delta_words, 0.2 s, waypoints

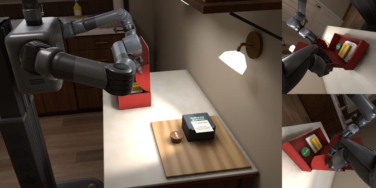R -22 556 1234, 37 92 13, -32 0 95, 0, tips 18 37 122, 24 53 123, 6 51 122, -13 42 57. L -50 559 1487, 39 92 -2, 5 0 100, 3, tips 17 -39 122, 24 -53 122, 6 -65 122, -14 -43 56. Base. Camera 770, -1 49 87, 100 3 0

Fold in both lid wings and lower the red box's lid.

R left 9 down 6 away 8 tipaway 1 cw 4 tipright 1t500512496i499491497m500497499r500501499 L left 5 down 4 near 13 tipnear 1 ccw 4 tipright 2 close 3t502488496i500504498m500502500r500500500 B500500500
